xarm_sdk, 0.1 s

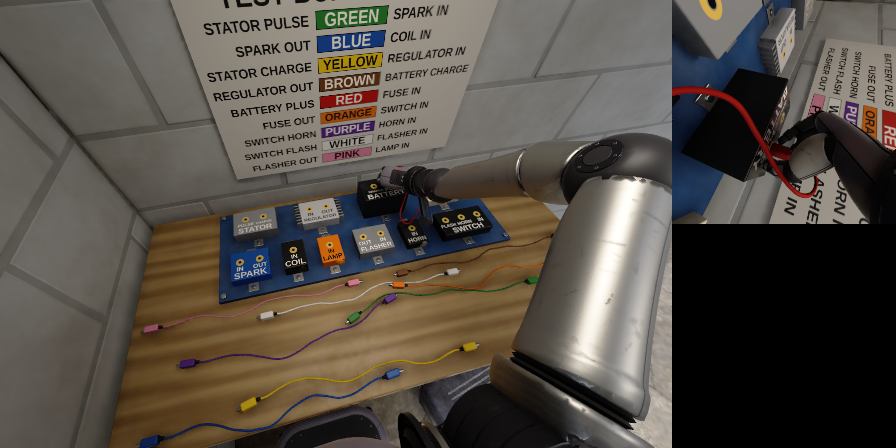R 626 -299 99, 65 -35 -67, 50 86 4, 16, tips 13 20 105, 12 59 105, 5 36 61, -9 34 55. Base. Head -14 52. Camera 125 -21 613, 60 -15 -78, -25 -97 0
arm.set_servo_cartesian([625.5, -299.2, 98.5, 176.5, 47.8, 147.2])
arm.set_gripper_position(165)
arm.move_thumb(12.6, 19.6, 104.5)
arm.move_index(12.4, 59.2, 105.3)
arm.move_middle(5.4, 36.5, 61.4)
arm.move_ring(-8.6, 33.6, 54.9)
base.move(0.0, 0.0, 0.0)
head.move(-14.2, 51.5)

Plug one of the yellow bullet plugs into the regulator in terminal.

arm.set_servo_cartesian([625.5, -299.1, 99.6, 177.2, 47.9, 147.7])
arm.set_gripper_position(154)
arm.move_thumb(12.6, 20.6, 104.5)
arm.move_index(12.4, 59.0, 105.4)
arm.move_middle(5.4, 36.5, 62.4)
arm.move_ring(-8.6, 33.3, 54.6)
base.move(0.2, 0.2, 0.0)
